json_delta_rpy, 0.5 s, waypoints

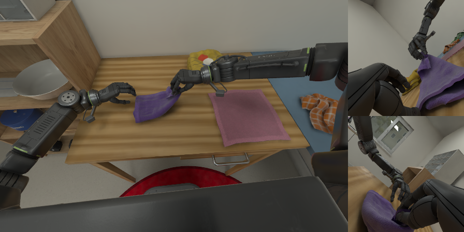R 480 -45 877, 4 57 -82, 6 82 57, 0, tips 14 33 105, 19 43 106, 2 40 105, -11 38 102, -24 39 92. L 510 138 827, 22 -68 -69, -22 66 -72, 36, tips 13 -15 105, 18 -64 105, 4 -64 106, -10 -64 102, -23 -66 92. Base. Head -6 57. Camera 123 -7 1264, 54 -5 -84, -10 -100 0

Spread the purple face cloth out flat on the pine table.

{"right": {"position": {"x": 0.0, "y": -0.1, "z": 0.0}, "thumb": {"thumb_x": 1.7, "thumb_y": 24.9, "thumb_z": -11.9}, "index": {"index_x": -3.0, "index_y": -15.2, "index_z": -7.1}, "middle": {"middle_x": 2.0, "middle_y": -7.2, "middle_z": -4.0}, "ring": {"ring_x": 0.1, "ring_y": -0.5, "ring_z": 0.4}, "little": {"little_x": 0.0, "little_y": -0.1, "little_z": 0.0}}, "left": {"position": {"x": 1.4, "y": -4.3, "z": -11.1}, "rotation": {"roll": 0.5, "pitch": 0.0, "yaw": -0.8}, "thumb": {"thumb_x": 0.1, "thumb_y": 0.4, "thumb_z": 0.1}, "index": {"index_x": 0.0, "index_y": -0.2, "index_z": 0.0}, "middle": {"middle_x": 0.0, "middle_y": -0.2, "middle_z": 0.3}, "ring": {"ring_x": 0.0, "ring_y": 0.2, "ring_z": 0.0}, "little": {"little_x": 0.0, "little_y": 0.2, "little_z": 0.0}}, "base": {"forward": 0.1, "left": -0.2, "turn_left": 0.0}, "head": {"pan": 0.0, "tilt": -0.1}}
